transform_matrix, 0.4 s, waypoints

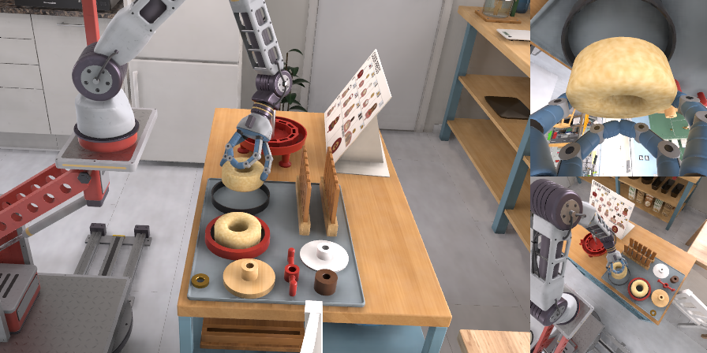R 606 -103 112, -32 -58 -75, 88 -48 0, 108, tips 19 -59 146, 18 65 145, -18 6 139, -18 -5 138. Base. Camera 645 -1349 859, 2 85 -53, 100 1 5
matrix: 0.360 0.876 -0.321 0.606 0.655 -0.482 -0.582 -0.103 -0.665 0.000 -0.747 0.112; gripper: 0.108; thumb: 0.019 -0.059 0.146; index: 0.018 0.065 0.145; middle: -0.018 0.006 0.139; ring: -0.018 -0.005 0.138
base: 0.000 0.000 0.000

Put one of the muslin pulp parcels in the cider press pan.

matrix: 0.305 0.913 -0.271 0.634 0.679 -0.408 -0.610 -0.008 -0.667 0.002 -0.745 0.221; gripper: 0.093; thumb: 0.018 -0.013 0.139; index: 0.018 -0.003 0.132; middle: -0.018 -0.011 0.129; ring: -0.018 0.012 0.129
